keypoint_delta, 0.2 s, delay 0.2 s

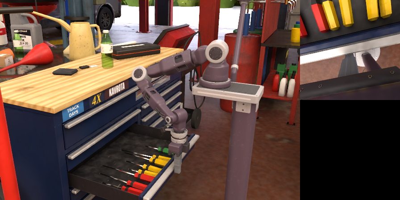R 117 742 1157, -1 100 0, 45 0 89, 0. Camera 801, 0 34 94, 100 1 0

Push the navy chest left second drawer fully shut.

R457502522481498511481498511
